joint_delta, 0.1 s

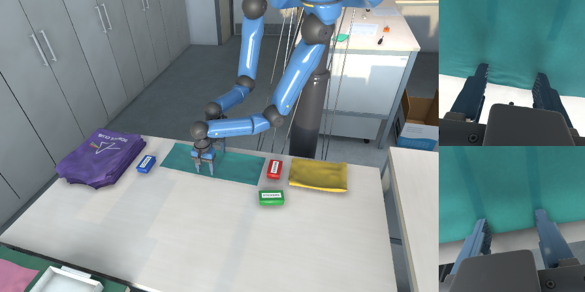R joints -34 12 90 0 -101 -11, 437 23 824, 0 0 -100, 70 -71 0, 55. L joints -11 18 80 1 -99 -124, 541 127 823, 0 -1 -100, -71 71 0, 54. Torso joints 704. Base. Camera 823 1029 1713, -29 -72 -63, -90 43 -8

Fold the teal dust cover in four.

R500499499500502500500 L500500497500504500500 B500500500
